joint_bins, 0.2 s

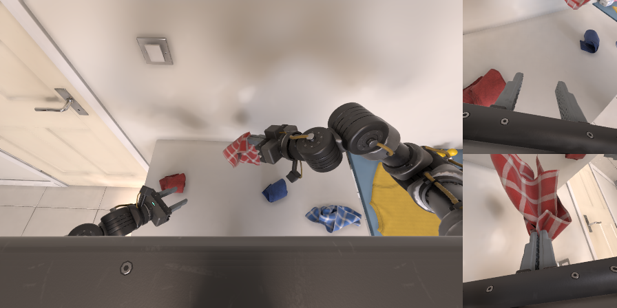R joints 43 33 -53 137 -70 -52 111, 447 -63 1132, 54 57 -62, -69 72 7, 2. L joints -16 43 -33 114 -12 -16 24, 350 189 914, 57 -60 -56, -73 -69 0, 51. Torso joints 939. Base. Head 0 60. Camera 117 1 1618, 50 0 -87, 0 -100 0

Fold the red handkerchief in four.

130 125 122 126 128 120 134 0 123 111 128 128 146 125 113 119 129 128 128 128 128 128
